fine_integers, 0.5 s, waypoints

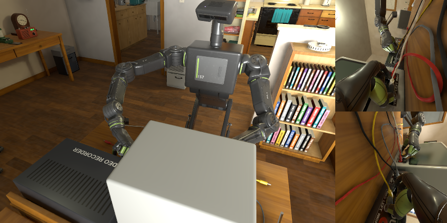R 700 -210 843, 71 -3 -70, 4 100 0, 8, tips 18 30 108, 18 60 108, 7 45 62, -10 43 56, -22 41 51. L 687 4 844, 74 -32 -59, 1 88 -47, 7, tips 17 -31 107, 18 -60 109, 7 -46 61, -10 -43 55, -23 -42 50. Base. Camera 1121 150 1453, -77 -30 -57, -36 93 0
70011,-20953,84287,499,23483,-194,751,1762,2988,10798,1806,5955,10846,664,4523,6237,-1003,4325,5594,-2168,4137,5099,68663,371,84373,-2455,22468,-5676,721,1655,-3082,10682,1823,-6036,10900,663,-4570,6118,-1041,-4317,5465,-2297,-4243,4973,0,0,0

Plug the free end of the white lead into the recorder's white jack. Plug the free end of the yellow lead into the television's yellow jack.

69584,-20867,84724,492,23476,-179,749,1736,3110,10647,1794,6284,10819,664,4388,7417,-991,4191,6351,-2085,3915,5921,68235,646,84777,-2455,22455,-5677,756,1699,-3098,10669,1763,-6320,10851,663,-4364,7283,-1036,-4142,6176,-2146,-3970,5649,3,1,1
